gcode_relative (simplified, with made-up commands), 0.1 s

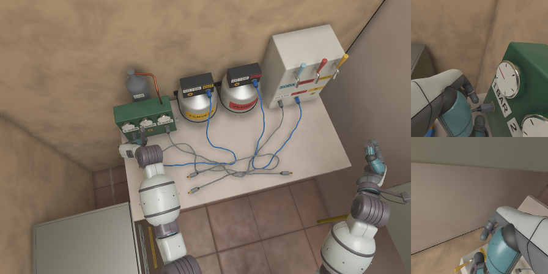R 697 -123 357, 95 19 25, 31 -61 -73, 17, tips 24 32 133, 25 85 136, 9 54 93. L 723 784 63, 63 2 -78, 31 -92 22, 17, tips 24 -32 133, 25 -85 135, 8 -54 93. Base. Camera 311 420 1243, 36 3 -93, 9 -100 0

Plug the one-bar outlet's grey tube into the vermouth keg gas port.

T1 G91 G1 X0.0 Y0.0 Z0.0 A0.0 B0.0 C0.0 S17.0
T2 G91 G1 X-0.3 Y1.0 Z1.0 A0.0 B0.0 C0.0 S16.6
